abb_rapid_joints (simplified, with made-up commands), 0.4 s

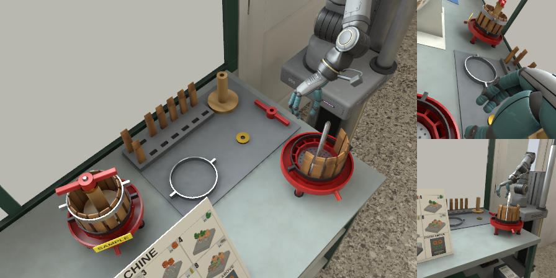R joints -10 -14 26 130 140 -45 -76, 391 153 219, 17 20 -97, 79 -61 2, 27, tips 13 20 104, 20 59 106, 6 60 106. Torso joints 576. Base. Camera 1014 494 1024, -37 -46 -80, -73 69 -6
MoveAbsJ [-10.4,-13.5,26.2,130.0,140.4,-45.0,-75.7], v10, fine, tool0;
g_MoveTo 27.3;
Set_thumb [13.0,19.5,104.3];
Set_index [20.5,59.4,105.5];
Set_middle [5.7,59.5,105.6];
Set_torso [576.3];
Set_base [0.0,0.0,0.0];

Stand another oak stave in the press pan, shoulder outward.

MoveAbsJ [-1.0,-4.5,14.7,124.1,136.2,-44.3,-79.9], v300, fine, tool0;
g_MoveTo 27.9;
Set_thumb [13.0,19.2,104.2];
Set_index [20.5,59.6,105.5];
Set_middle [5.7,59.6,105.6];
Set_base [0.0,0.1,0.0];
